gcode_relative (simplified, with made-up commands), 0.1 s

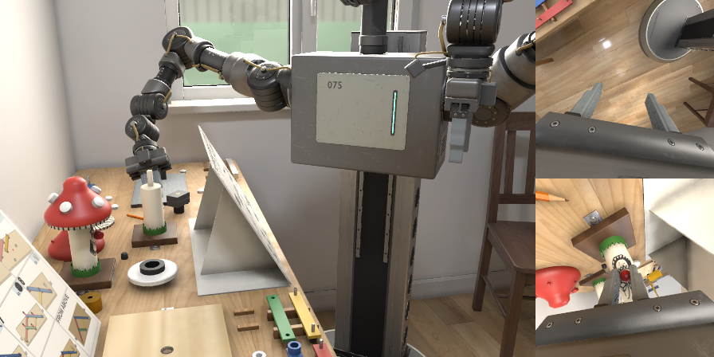R 290 -491 102, 53 55 -65, -52 81 26, 18. L 380 240 314, 0 0 -100, -100 3 0, 72. Camera 1247 306 518, -86 -42 -30, -44 90 -1

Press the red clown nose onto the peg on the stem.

T1 G91 G1 X2.9 Y2.3 Z-0.7 A0.0 B0.0 C0.0 S0.0
